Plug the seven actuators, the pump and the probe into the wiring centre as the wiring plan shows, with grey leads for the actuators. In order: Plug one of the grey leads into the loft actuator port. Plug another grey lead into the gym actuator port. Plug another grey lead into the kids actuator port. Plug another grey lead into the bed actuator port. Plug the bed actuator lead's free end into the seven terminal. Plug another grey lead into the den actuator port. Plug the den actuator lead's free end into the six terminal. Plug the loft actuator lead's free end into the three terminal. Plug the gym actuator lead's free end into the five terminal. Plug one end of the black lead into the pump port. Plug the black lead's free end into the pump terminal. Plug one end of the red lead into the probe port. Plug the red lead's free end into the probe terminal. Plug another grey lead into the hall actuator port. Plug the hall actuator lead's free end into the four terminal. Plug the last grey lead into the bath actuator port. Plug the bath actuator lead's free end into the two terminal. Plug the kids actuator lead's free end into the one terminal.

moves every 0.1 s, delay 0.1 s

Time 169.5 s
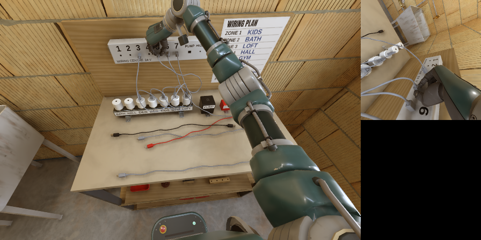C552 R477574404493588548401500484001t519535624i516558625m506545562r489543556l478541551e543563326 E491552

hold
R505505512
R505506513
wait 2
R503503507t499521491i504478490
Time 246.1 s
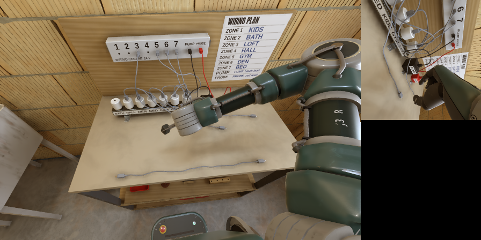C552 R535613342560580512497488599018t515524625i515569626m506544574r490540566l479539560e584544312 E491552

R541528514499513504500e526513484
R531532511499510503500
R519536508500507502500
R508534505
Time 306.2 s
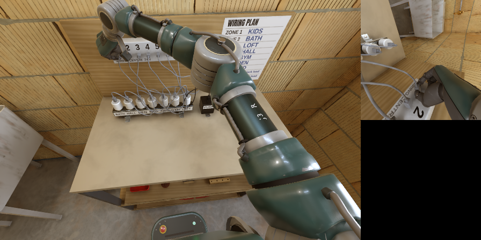C552 R435574397506568573405525484003t517535623i518560626m507545563r490543556l478542551e520542321 E491552

Rt501498500i499501499
Rt501496500i499503499
Ri499503500
Rt500498500
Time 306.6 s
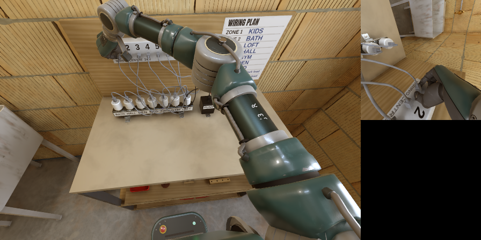C552 R436574397506568573405526484008t518531623i516562625m507545563r490543556l478542551e521542321 E491552

Rt499500500i500502500m500498503r500499502l500498502
Rt498500501i500501500m500499503r500498506l501498503
R500499497t498499501m500499507r500499505l501498506
Rr500499503
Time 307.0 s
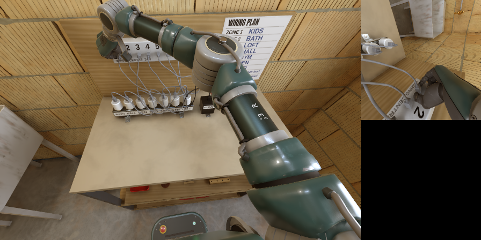C552 R436574397506568573405525484010t516529624i515565625m507544568r490541561l479539556e521542321 E491552

Rt499499500r500500502
Rm499500502r500500502l500500502
Rm499500502r500500502l500500502
R500500495r500500502
R501501489m500500502r500500502
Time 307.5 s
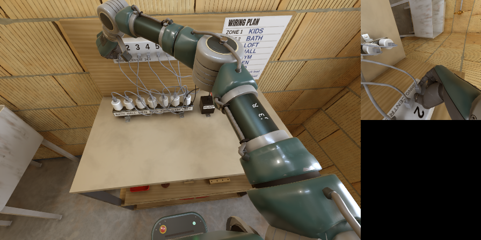C552 R436574396506568573405525484011t515529624i515565625m506543572r490541564l479539559e522542321 E491552

R502501486m500500502
R503502484m500500502r500499501e511495502
R502502488r500499501
R501501493
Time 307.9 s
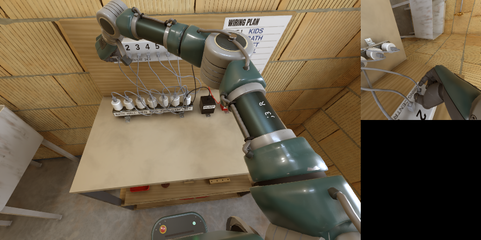C552 R437575391506568573405525484010t515529624i515565625m506543574r490540566l479539559e526540322 E491552

hold
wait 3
Rt500502500i500497500
Rt500504500i500495500
Ri500495500
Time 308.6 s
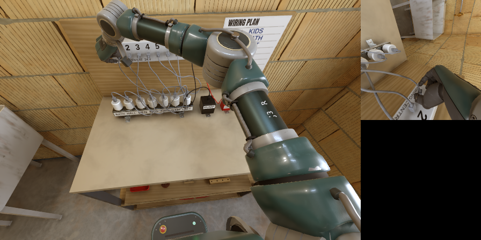C552 R437575391506568573405525484009t515530624i516564626m506543574r490540566l479539559e527540322 E491552

Rt499504500i500494500
Rt499503500i500494500
Rt500503500i501494500
Rt500504500i501494500
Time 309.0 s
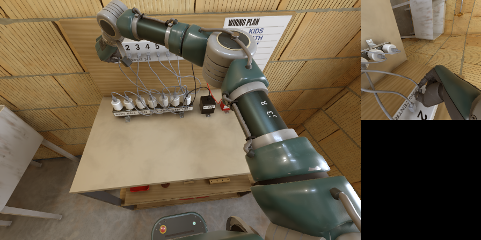C552 R437575391506568573405525484001t515535624i516557626m506543574r490540566l479539559e527540322 E491552

Ri500499499
Rt500504500
Rt500504500
Rt500502499i501495499
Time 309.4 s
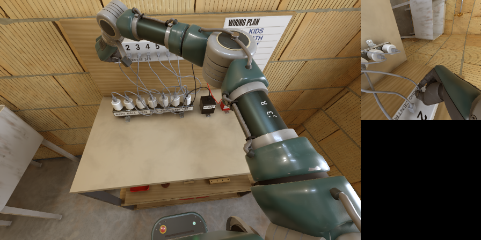C552 R437575391506568573405525484000t515538624i516556625m506543574r490540566l479539559e527540322 E491552

Rt501505498i502490498m500500498r500500498l500500499
Rt501505497i502489497m500500497r500500497l501500497
Rm500500497
Rt501507498i501491497m500500497r500500497
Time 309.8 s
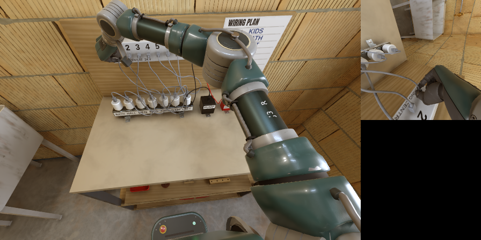C552 R437575391506568573405525484000t515538624i517553625m506544571r490540563l479539557e527540322 E491552

Ri501491497m500500497r500500497l500500498
Rm500500497l500500498
R500499501m500500497r500500497l500501498
R500498504
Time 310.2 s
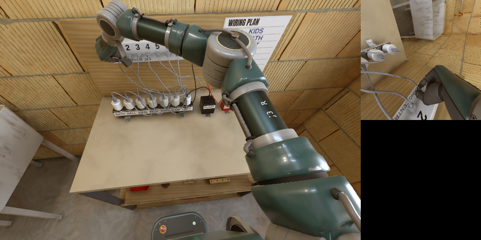C552 R437575391506568573405525484000t515538624i516553626m506544568r490540561l479539555e527540322 E491552

R501498507t501508498i502490497m500500497r500501497l500501498
R502500511t500510497i502489496m500500497l500501498
Rt500512496i502487495
R502500508t499513495i502484493m500501498r500501499l500501498
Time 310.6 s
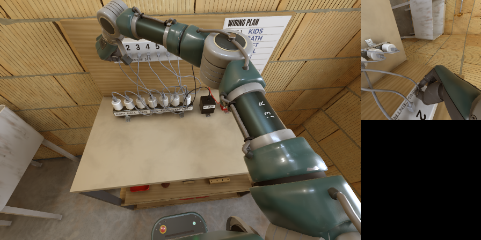C552 R436575393505569572405525483000t518539624i517553626m506544565r490541558l479541552e524541323 E491552

Rt499515495i502483493
Rt499515494i502482492r499501499
R502499506501501500500
R501499502t498509496i501489495m500500502r500500501l500499501
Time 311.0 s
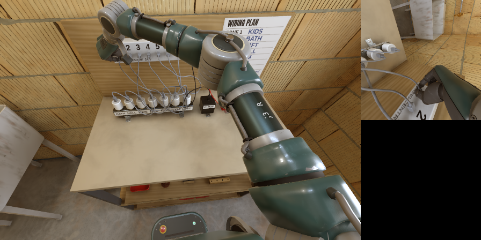C552 R436575394506569572405525483000t519540623i520553626m506545563r490542557l478542551e524541323 E491552

R500500497t496497500i497500498m500500506r500499504l501498505
R500500497t495489501i495510499r500499508
R500499498t496488502i497512500m500499508r500499507l500499504
Rt496487502i497512501m500500505
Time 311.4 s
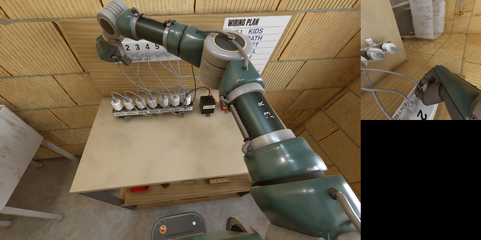C552 R436575392506568573405526484004t516533624i517560625m506544570r490540563l479540556e525540322 E491552

Rt498493501i497508501m500500502r500500502l500500502
Rt500499500i499501500m500500502r500500502
hold
R500498496t501500500i500501500l500500502
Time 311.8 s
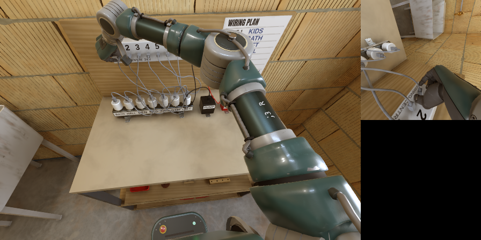C552 R436575392506568573405526484012t515528625i515566625m506544574r490540566l478540558e525540322 E491552

R500492487i500501500
R500485476
R500479465t500499500
R501478459e513479498
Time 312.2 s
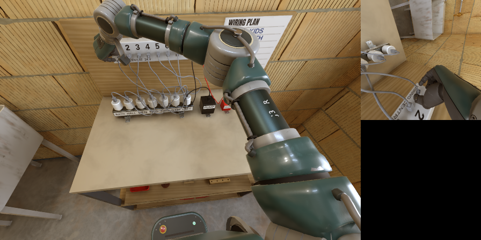C552 R437570384506568573405525484013t515527625i515567625m506544574r490540566l478539559e530536321 E491552

R502477455
R504478453
R504478452
R504478452500500499500
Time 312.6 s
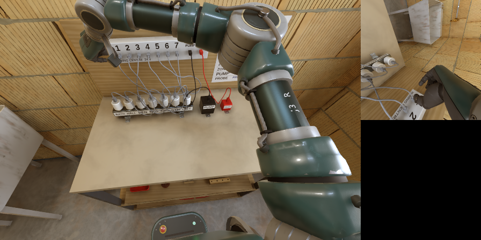C552 R438562367506568573405525484014t515526625i515567625m506544574r490540566l478539559e537527320 E491552

R504479453e508478492
R504479455e506478491
R503483462e504483493
R502487472
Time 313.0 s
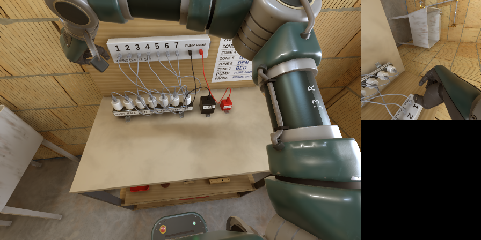C552 R440553349506568573405526484014t515526625i515567625m506544574r490540566l478539559e540518317 E491552

R501494485
R500498494
hold
hold
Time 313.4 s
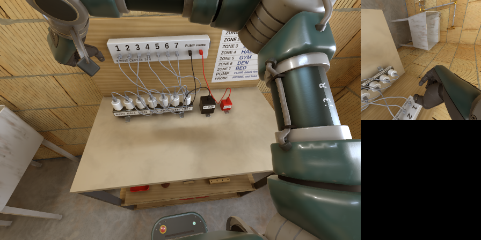C552 R440551343506568573405526484014t515526625i515567625m506544574r490540566l478539559e540517316 E491552

hold
hold
R499500499
hold
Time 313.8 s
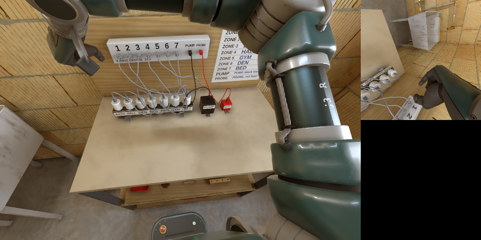C552 R440551343506568573405526484014t515526625i515567625m506544574r490540566l478539559e540517316 E491552

hold
hold
hold
hold
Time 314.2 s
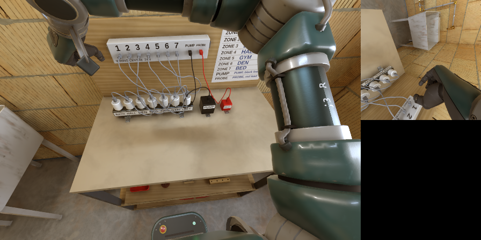C552 R440551344506568573405526484014t515526625i515567625m506544574r490540566l478539559e540517316 E491552

done
